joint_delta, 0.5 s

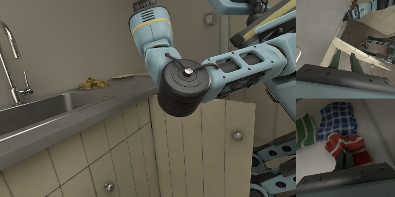R joints 74 11 -61 59 2 -50 61, 686 -115 550, 69 -3 -72, -4 -100 0, 5. L joints 105 54 -33 111 107 -107 -21, 464 256 1014, 8 -46 -88, -98 -18 0, 30. Torso joints 299. Base. Camera 170 819 1064, 54 -80 -26, -84 -52 -12

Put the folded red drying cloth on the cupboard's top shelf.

R500494500485496510502499 L500500500499500500500500 B500500500
